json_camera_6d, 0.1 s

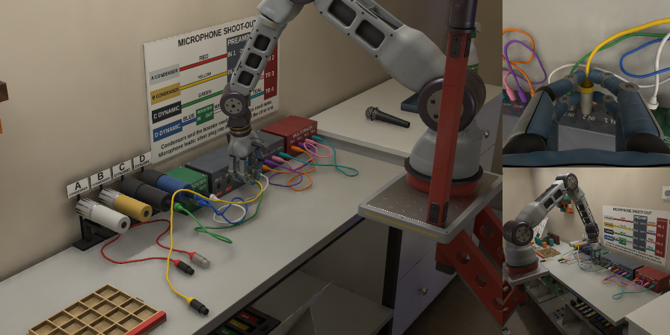R -5 26 1866, 14 82 55, -61 51 -61, 1, tips 19 -7 146, 18 10 146, -18 15 146, -18 -15 146. Base. Camera 866, 0 -91 -41
{"arm": {"position": [-0.005, 0.026, 1.866], "rotation": [0.780, 0.247, -0.576, -0.609, 0.512, -0.606], "gripper": 0.001, "thumb": [0.019, -0.007, 0.146], "index": [0.018, 0.010, 0.146], "middle": [-0.018, 0.015, 0.146], "ring": [-0.018, -0.015, 0.146]}, "base": [0.000, 0.000, 0.000]}

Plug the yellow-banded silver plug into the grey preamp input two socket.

{"arm": {"position": [-0.009, 0.046, 1.878], "rotation": [0.781, 0.251, -0.573, -0.609, 0.513, -0.605], "gripper": 0.000, "thumb": [0.019, 0.014, 0.134], "index": [0.018, -0.019, 0.130], "middle": [-0.018, -0.015, 0.131], "ring": [-0.018, 0.015, 0.131]}, "base": [0.000, 0.000, 0.000]}
